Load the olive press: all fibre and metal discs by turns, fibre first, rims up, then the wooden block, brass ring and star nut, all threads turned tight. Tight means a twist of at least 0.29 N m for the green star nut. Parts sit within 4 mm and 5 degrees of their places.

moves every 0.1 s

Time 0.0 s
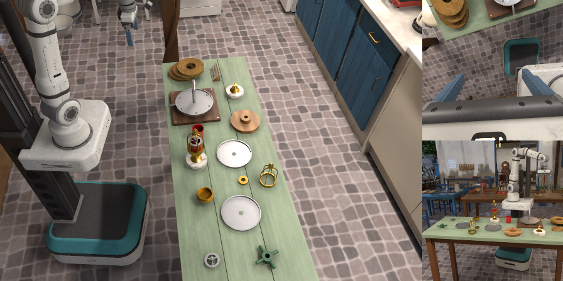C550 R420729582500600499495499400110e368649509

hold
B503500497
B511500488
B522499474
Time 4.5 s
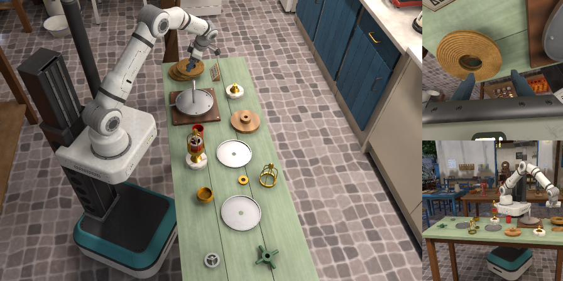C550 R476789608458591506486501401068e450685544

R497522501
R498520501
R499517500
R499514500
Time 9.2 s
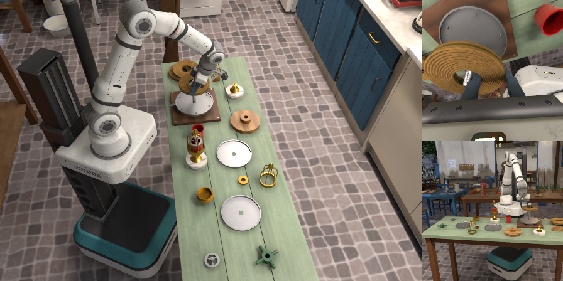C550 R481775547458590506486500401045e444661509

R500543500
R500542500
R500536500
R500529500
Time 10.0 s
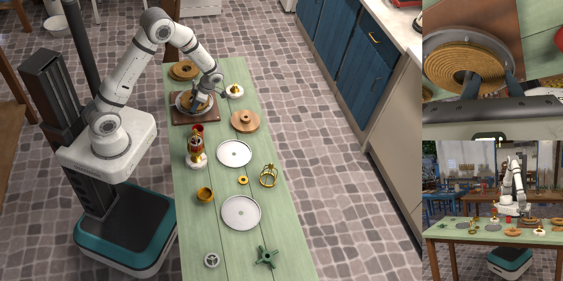C550 R481799547458591506486500401045e457672516

hold
R500500500500500500510
R500500500500500500504
hold
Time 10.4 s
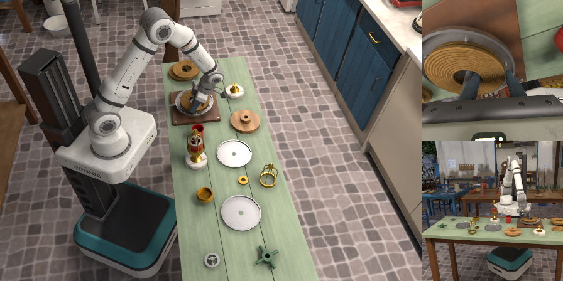C550 R481799546458591506486500401049e457672516

hold
R501498500
R504489500
R508480499
R514475493500499498500
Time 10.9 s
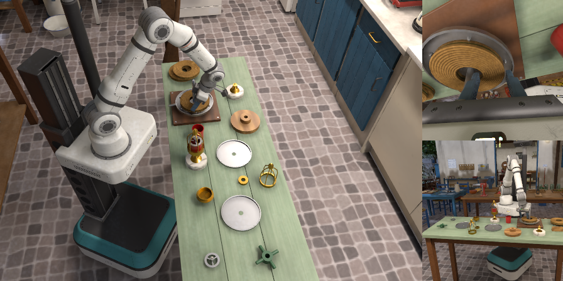C550 R483795546458591506486500401049e456670515

R520477486499497496500
R530485473499495492500
R538495462499493489500
R542503456499492487500
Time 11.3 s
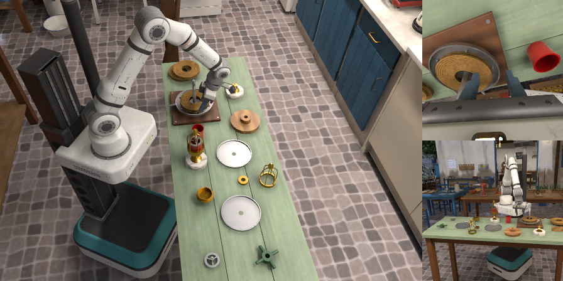C550 R494789536467594503492501400049e454667508

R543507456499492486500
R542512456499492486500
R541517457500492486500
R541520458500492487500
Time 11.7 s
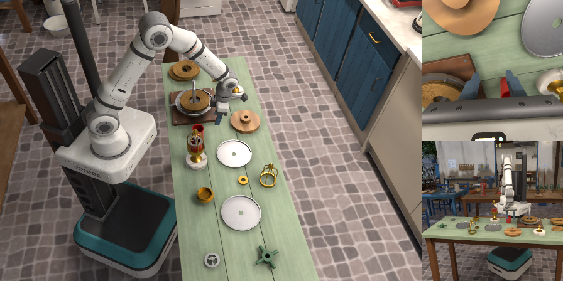C550 R510794519485599500503501400049e458668501

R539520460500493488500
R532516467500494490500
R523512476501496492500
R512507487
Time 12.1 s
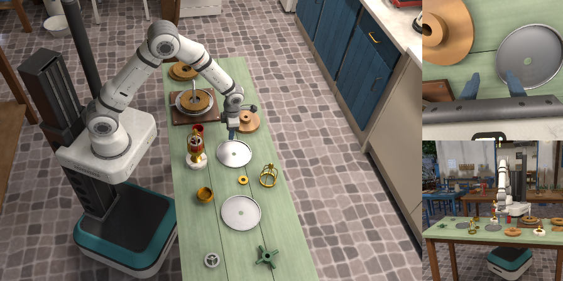C550 R523800505498600500512501401049e464671495

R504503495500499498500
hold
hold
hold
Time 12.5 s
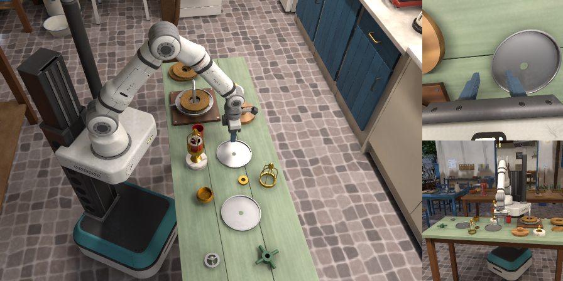C550 R524801504500600500513500401049e465672494

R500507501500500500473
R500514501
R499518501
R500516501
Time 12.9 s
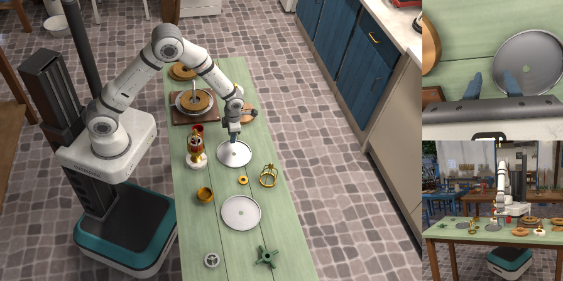C550 R524805504500600500513500401036e467674495

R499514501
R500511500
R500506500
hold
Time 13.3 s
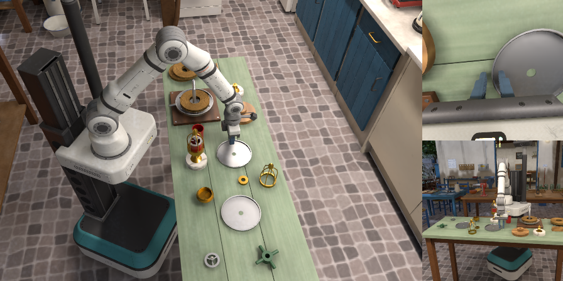C550 R524810504500600500513500401022e470676496

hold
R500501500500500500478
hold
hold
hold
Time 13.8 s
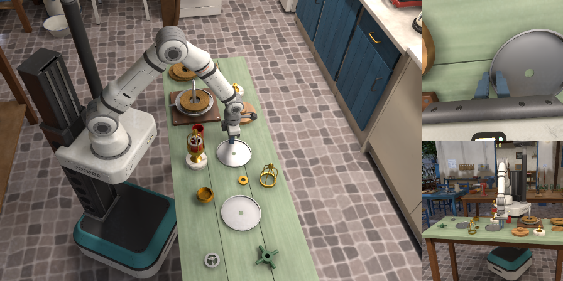C550 R524810504500600500513500401009e470676496

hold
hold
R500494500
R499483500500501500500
